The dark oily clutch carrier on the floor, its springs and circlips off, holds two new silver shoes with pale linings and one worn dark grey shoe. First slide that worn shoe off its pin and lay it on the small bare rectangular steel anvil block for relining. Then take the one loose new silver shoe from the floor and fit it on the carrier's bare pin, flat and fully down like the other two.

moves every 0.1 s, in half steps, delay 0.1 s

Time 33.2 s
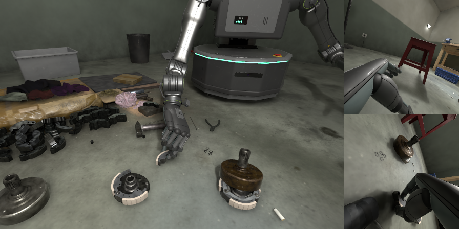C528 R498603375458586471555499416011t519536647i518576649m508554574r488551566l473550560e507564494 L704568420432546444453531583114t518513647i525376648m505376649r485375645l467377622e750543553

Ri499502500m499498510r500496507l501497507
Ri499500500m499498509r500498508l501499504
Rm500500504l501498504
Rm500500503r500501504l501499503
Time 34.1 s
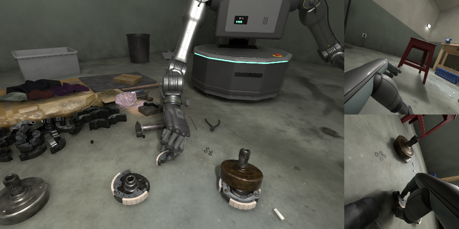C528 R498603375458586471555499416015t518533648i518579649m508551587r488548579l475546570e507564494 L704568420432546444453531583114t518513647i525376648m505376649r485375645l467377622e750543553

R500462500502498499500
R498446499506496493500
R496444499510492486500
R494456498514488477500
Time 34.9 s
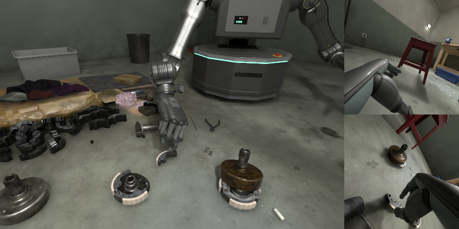C528 R498593375477595478562497422014t518533648i518579649m508551588r488548579l474546571e495555486 L704567420432546444453531583114t518513647i525376648m505376649r485375645l467377622e750543553

R487486501512488456500
R487488501509490459500
R488490499506492462500
R490494499503494472500
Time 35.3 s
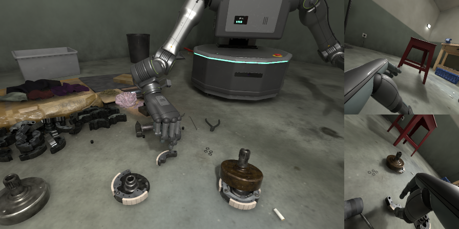C528 R497592376501599485566488426014t518533648i518579649m508551588r488548579l474546571e488547482 L704567420432546444453531583114t518513647i525376648m505376649r485375645l467377622e750543553

R492500500501498480500
R496504501
R498504499500500494500
hold
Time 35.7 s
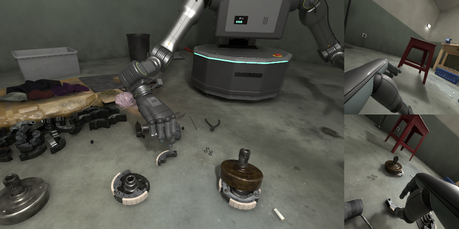C528 R497592376512598486565481426014t518533648i518579649m508551588r488548579l474546571e486545481 L704567420432546444453531583114t518513647i525376648m505376649r485375645l467377622e750543553

R500500500
hold
hold
R499518498499502502500
R497538495499504502500
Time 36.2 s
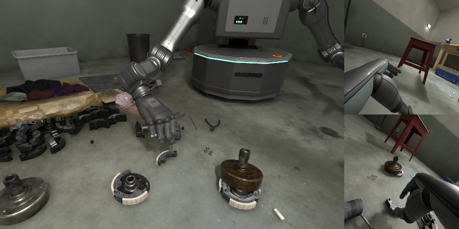C528 R497592375513598486565481427014t518533648i518579649m508551588r488548579l474546571e486545481 L704567420432546444453531583114t518513647i525376648m505376649r485375645l467377622e750543553

R499550496
R501548498500504500500
R501536498
R500526500
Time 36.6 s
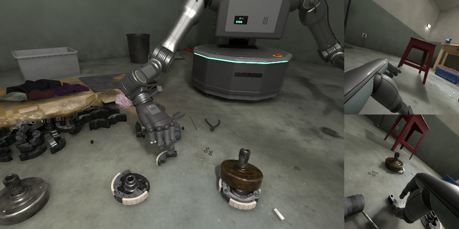C528 R496600375512598486564481425014t518533648i518579649m508551588r488548579l474546571e489546480 L704567420432546444453531583114t518513647i525376648m505376649r485375645l467377622e750543553

R500516500
R500506500
hold
hold
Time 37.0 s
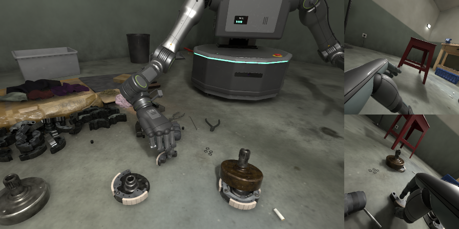C528 R496602375512598486563481425014t518533648i518579649m508551588r488548579l474546571e489546480 L704567420432546444453531583114t518513647i525376648m505376649r485375645l467377622e750543553

Rt499505500i500496500
Rt499506500i500494500
hold
Rt500506500i501494500
Rt500506500i500499500
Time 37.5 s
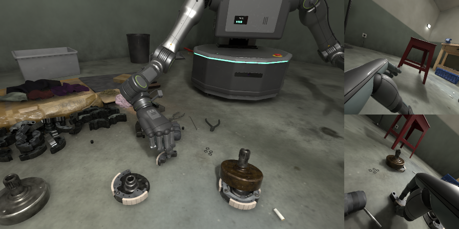C528 R496602375512598486563481425007t518538649i518574650m508551588r488548579l474546571e489546480 L704567420432546444453531583114t518513647i525376648m505376649r485375645l467377622e750543553

Rt501508498i501492498
Rt502524491i504476491m500500497r500501497l501500497
Rt505537482i508462481m500500496r500500496
Rt505541480i508458478
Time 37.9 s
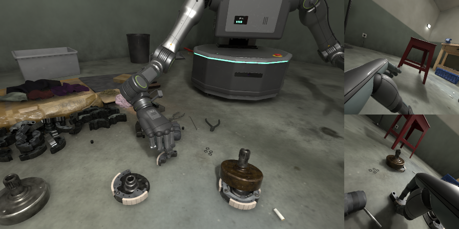C528 R496602375512598486563481425003t518541648i518573649m508552586r488548576l475547569e489546480 L704568420432546444453531583114t518513647i525376648m505376649r485375645l467377622e750543553

Ri509457478m500500496r500500497l501501497
Ri509458478m500500496r500500497l501501497
Rm500500496r500500497
Rt506540480m500500496r500500497l500500497
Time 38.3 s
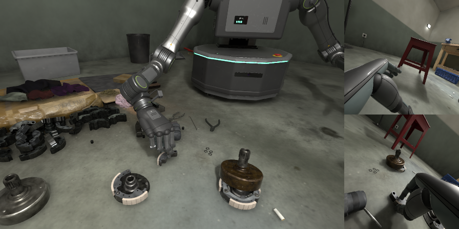C528 R496602375512598486563481425003t517542648i518572649m508552582r489548573l475547566e489546480 L704567420432546443453531583114t518513647i525376648m505376649r485375645l467377622e750543553

Rm500500496r500501497
R500496500
R500480500m500500497r499501497l500501498
R500460500
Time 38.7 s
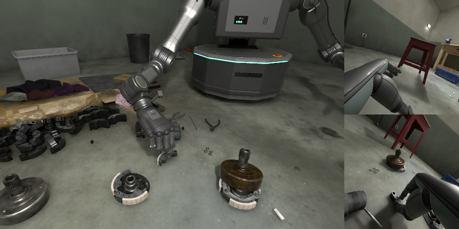C528 R496602375512598486563481425003t518542648i518572649m508552578r489549570l475548563e489546480 L704568420432546444453531583114t518513647i525376648m505376649r485375645l467377622e750543553

R497446495506508502500m500501497r499501498l500501498
R495446488514518502500
R494456484522528504500r500502499l500501499
R493466480526536505500
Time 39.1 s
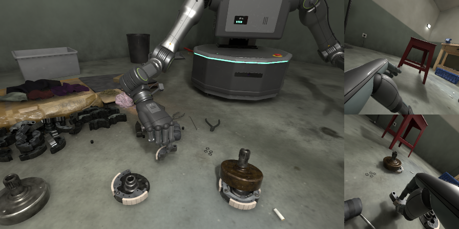C528 R496595374510599491557487419003t518542648i518572649m508553575r488550568l474549561e488545479 L704567420432546444453531583114t518513647i525376648m505376649r485375645l467377622e750543553

R491472479526540505500
R490476477523544506500
R490476477521544508500
R490478477519546507500
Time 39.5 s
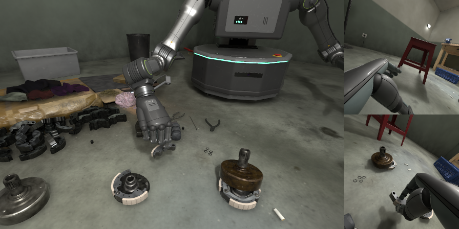C528 R494591371507600503537500407003t518542648i518572649m508553575r488551567l474549561e491542474 L704568420432546444453531583114t518513647i525376648m505376649r485375645l467377622e750543553

R490476475516546508500
R488478476514546508500
R488478474512548509500
R488478476510548511500
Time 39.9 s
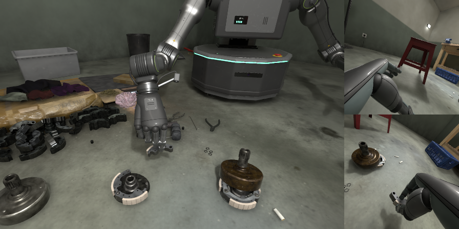C528 R492588367504599511512510401003t517542648i518572649m508553575r488551567l474549561e494540469 L704568420432546444453531583114t518513647i525376648m505376649r485375645l467377622e750543553

R488480476506548510500
R488480474503548511500
R486486474499548512500
R488490474497548512500
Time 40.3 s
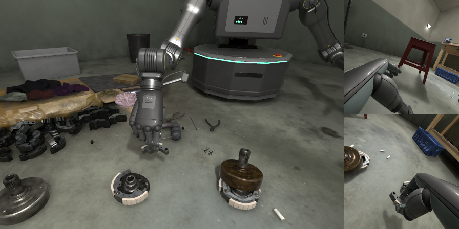C528 R490585363502599513483513402003t518542648i518572649m508553575r488551567l474549561e499538465 L704568420432546444453531583114t518513647i525376648m505376649r485375645l467377622e750543553

R488496474494548513500
R488502474493548513500
R489506472488546513500
R489508472486546513500
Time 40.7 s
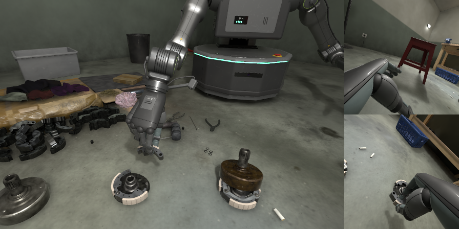C528 R488586359499600509457508410003t518542648i518572649m508553575r488551567l474549561e504538462 L704568420432546444453531583114t518513647i525376648m505376649r485375645l467377622e750543553

R489506472482544514500
R489508472480544513500
R489508472477542515500
R491510473476540514500
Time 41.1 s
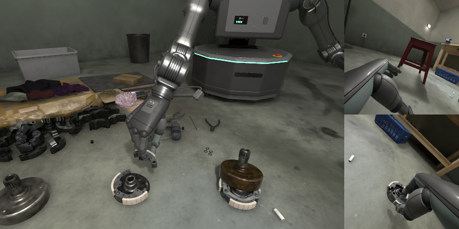C528 R485587354493600500436496424003t518542648i518572649m508553575r488551567l474549561e510538460 L704568420432546444453531583114t518513647i525376648m505376649r485375645l467377622e750543553

R492516475476536512500
R495524480477528510500
R497532487483518508500
R500534494
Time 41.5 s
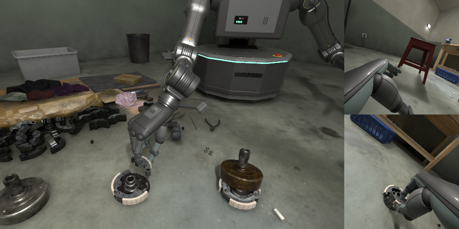C528 R484591349486598489424483437003t517542648i518572649m508553575r488551567l474549561e516538458 L704568420432546444453531583114t518513647i525376648m505376649r485375645l467377622e750543553

R501528498
hold
R499504502
hold
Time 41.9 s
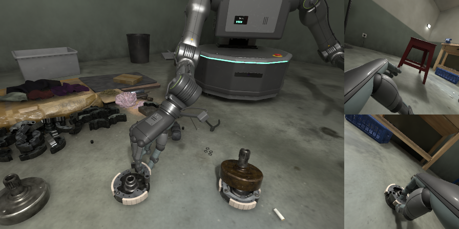C528 R484595349485598488424481439003t517542648i518572649m508553575r488551567l474549561e517538458 L704568420432546444453531583114t518513647i525376648m505376649r485375645l467377622e750543553

hold
hold
R498502499501500498500
R496506499499500496500
R496508499
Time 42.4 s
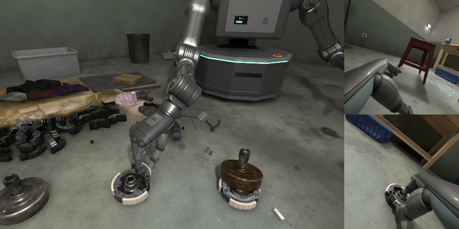C528 R484595349486598488423482438003t517542648i518572649m508553575r488551567l474549561e517538458 L704568420432546444453531583114t518513647i525376648m505376649r485375645l467377622e750543553

R498508501
R499506502501500498500
R499506502
hold
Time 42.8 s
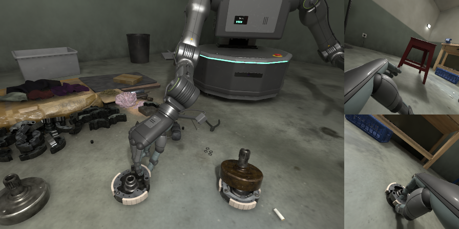C528 R483597349487598488423482439003t518542648i518572649m508553575r488551567l474549561e517538458 L704568420432546444453531583114t518513647i525376648m505376649r485375645l467377622e750543553

hold
hold
hold
R502500501501498502500
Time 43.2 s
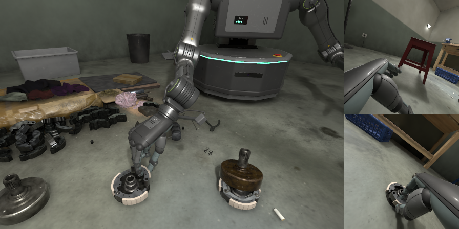C528 R483597349488598488423483439003t518542648i518573649m508553575r488551567l474549561e517538458 L704568420432546444453531583114t518513647i525376648m505376649r485375645l467377622e750543553

R502502499503498503500
R502506499505496503500
R500506500505496503500
R500508500503494503500
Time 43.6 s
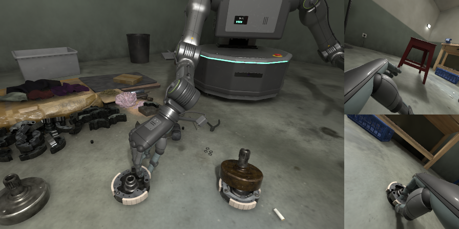C528 R483598349486598490424483437003t518542648i518573649m508553575r488551567l474549561e517536456 L704568420432546444453531583114t518513647i525376648m505376649r485375645l467377622e750543553

R500508500
R500510500500494500500
R498510499500494500500
R498510501500492500500
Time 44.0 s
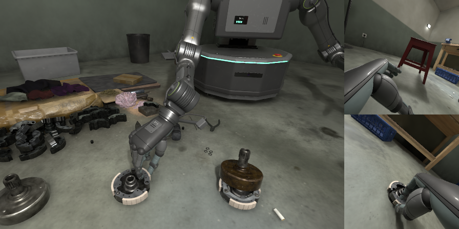C528 R483600349486598490426483435003t518542648i518573649m508553575r488551567l474549561e517536456 L704568420432546444453531583114t518513647i525376648m505376649r485375645l467377622e750543553

R498510501500492500500
hold
hold
hold
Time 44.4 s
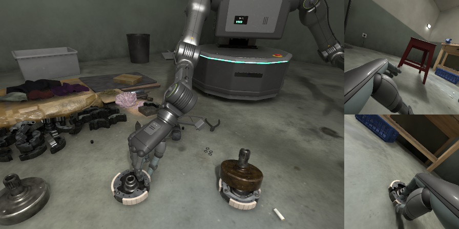C528 R483601349486598490429483432003t518542648i518573649m508553575r488551567l474549561e517537457 L704568420432546444453531583114t518513647i525376648m505376649r485375645l467377622e750543553

R501502498500502500500
R502502499500504500500
R503500497500508500500
R503500495498508499500
R503500495498508499500
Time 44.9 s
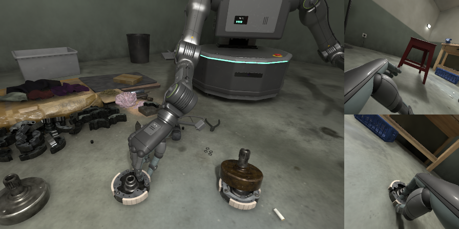C528 R483601348485598490427483434003t518542648i518572649m508553575r488551567l474549561e518535455 L704568420432546444453531583114t518513647i525376648m505376649r485375645l467377622e750543553

R502500494498508501500
R502500494498508501500
R502500494498508501500
R502500494498508499500
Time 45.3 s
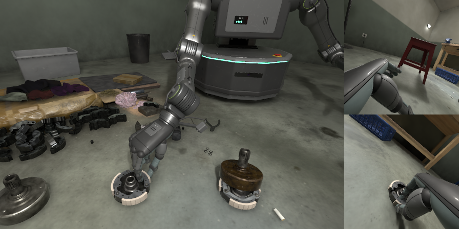C528 R483601347485598490424482437003t518542648i518572649m508553575r488551567l474549561e519532453 L704568420432546443453531583114t518513647i525376648m505376649r485375645l467377622e750543553

R503500495498508499500
R504500493498510499500
R503500495498508501500
hold
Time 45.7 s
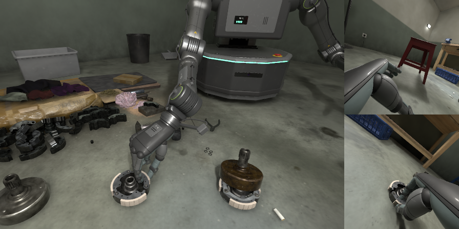C528 R483601346484598490421481441003t517542648i518572649m508553575r488551567l474549561e521528449 L704568420432546444453531583114t518513647i525376648m505376649r485375645l467377622e750543553

hold
hold
hold
R502502501t503521492i504477491
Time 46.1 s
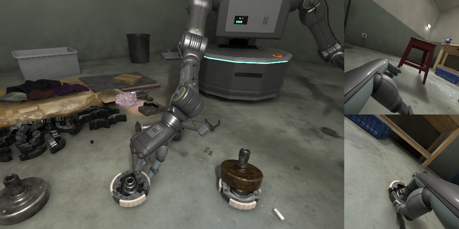C528 R483601346484598489420481443003t518542648i518573649m508553575r488551567l474549561e522527449 L704568420432546444453531583114t518513647i525376648m505376649r485375645l467377622e750543553

Rt499500500i500499500
Rt500499500i500501500
hold
Rt501500500i500500499
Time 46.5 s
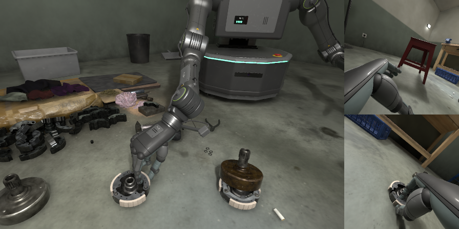C528 R484602346483598489420480443007t517539648i518575650m508553575r488551567l474549561e522526448 L704568420432546444453531583114t518513647i525376648m505376649r485375645l467377622e750543553

Rt500499500i500501500
Rt500496500i499504500m500500501r500500501l500500501
R499500502501502498500t500494500i499505500m500500502r500498505l501498504
Ri500505500m500499509l500499503
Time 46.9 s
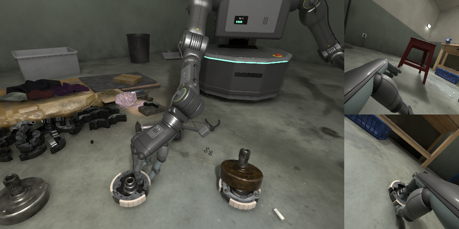C528 R484602346483598489420480443010t517536648i518575649m508553575r488550569l474549562e522526448 L704568420432546444453531583114t518513647i525376648m505376649r485375645l467377622e750543553

Rt501498500i500506500m500499506r500497505l501498506
Rt501500500m500497506r500498504
Ri499505500m500498505r500498504l501499505
R499496504t501501500r500500502l501499503
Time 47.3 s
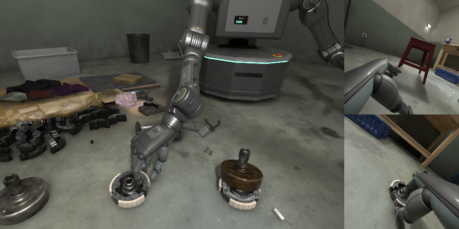C528 R484602346484598490420481443012t518534648i518578649m508550584r488547575l475547568e523525447 L704568420432546444453531583114t518513647i525376648m505376649r485375645l467377622e750543553

Ri499504501r500500502l500500502
Rt500501500m499501502r500501502l500500502
Rl500500501
Rr500501502
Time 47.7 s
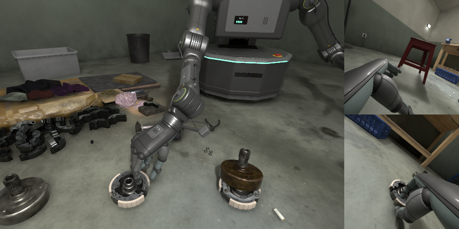C528 R484602346484598490420481443012t518535648i518580649m507550587r488547578l475546571e522526448 L704568420432546444453531583114t518513647i525376648m505376649r485375645l467377622e750543553

Ri499501500m500501501
Rm500501501
hold
R499498502498500501500i499500500m500501501
R503496503493500511500
R507494504486500521500
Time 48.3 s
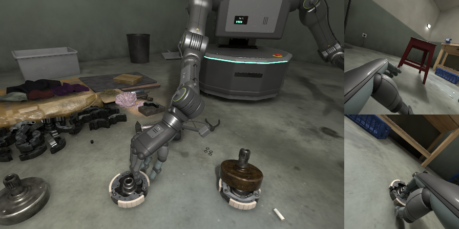C528 R484602346483598489420480443012t518535648i518579649m507551588r488548579l475546571e522527449 L704568420432546444453531583114t518513647i525376648m505376649r485375645l467377622e750543553

R511494507484500531500
R511490507481500532500i500498500
R509482504486500523500i501497500
R505470503
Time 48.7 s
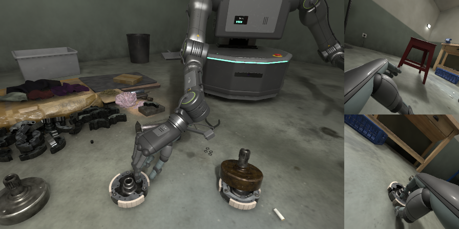C528 R484600346469593481424464446013t518535648i518579649m508552588r488548579l475546571e526536455 L704568420432546444453531583114t518513647i525376648m505376649r485375645l467377622e750543553

R504452501i500498500
R507438504498502499500
R525428507494510492500
R546428512488520484500
